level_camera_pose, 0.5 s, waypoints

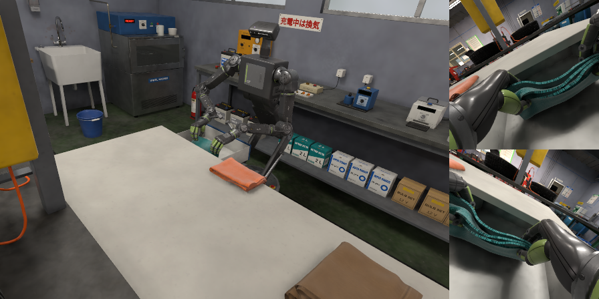R -114 795 1592, -12 87 -47, -63 -43 -65, 8, tips 15 33 125, 22 55 125, 4 56 125, -13 51 122, -28 52 109. L -6 804 1472, -47 87 -16, 62 45 64, 7, tips 16 -36 124, 21 -57 126, 4 -58 125, -13 -53 123, -28 -53 109. Base. Camera 1549, 4 47 88, 100 -8 0
R472699648488587453437457435008t500500500i500500500m500500500r500500500l500500500 L499701618453587484562545564007t500500500i500500500m500500500r500500500l500500500 B500500500

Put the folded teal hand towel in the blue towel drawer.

R473703650490588454437459434000t502524491i499488495m501494497r500499500 L501704620455588486563542565000t501479492i499513495m500507497r500502499
